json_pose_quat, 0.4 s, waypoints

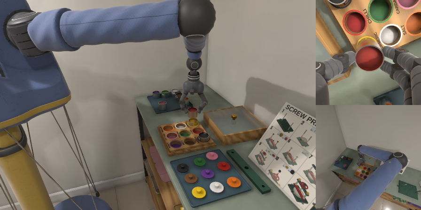R 704 -421 127, 0 1 -100, -56 83 1, 44, tips 0 -34 176, 15 33 178, -15 33 178. Camera -100 -1161 749, 53 70 -47, 77 -63 -6
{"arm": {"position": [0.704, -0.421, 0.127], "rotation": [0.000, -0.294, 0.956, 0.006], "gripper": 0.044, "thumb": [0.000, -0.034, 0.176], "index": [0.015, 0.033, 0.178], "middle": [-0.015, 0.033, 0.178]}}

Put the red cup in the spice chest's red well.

{"arm": {"position": [0.681, -0.483, 0.110], "rotation": [0.001, -0.341, 0.940, -0.001], "gripper": 0.029, "thumb": [0.000, -0.024, 0.174], "index": [0.015, 0.026, 0.176], "middle": [-0.015, 0.026, 0.177]}}
